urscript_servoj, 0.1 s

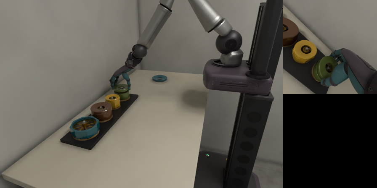R joints -9 43 7 103 63 -8 -62, 592 141 84, 1 -1 -100, 99 17 1, 81, tips 16 2 125, 21 97 126, 4 98 125, -12 92 121, -27 94 107. Torso joints 729. Base. Camera 111 988 490, 35 -83 -42, -93 -37 -5
servoj([-0.1570, 0.7460, 0.1229, 1.8056, 1.0958, -0.1378, -1.0848])
rq_move(41)
set_thumb([0.016, 0.002, 0.125])
set_index([0.021, 0.097, 0.126])
set_middle([0.004, 0.098, 0.125])
set_ring([-0.012, 0.092, 0.121])
set_little([-0.027, 0.094, 0.107])
set_torso([0.729])
set_base([0.000, 0.000, 0.0000])

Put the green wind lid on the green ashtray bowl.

servoj([-0.1511, 0.7495, 0.1327, 1.8047, 1.0894, -0.1438, -1.0809])
rq_move(81)
set_thumb([0.016, 0.024, 0.124])
set_index([0.020, 0.085, 0.127])
set_middle([0.004, 0.090, 0.125])
set_ring([-0.013, 0.089, 0.122])
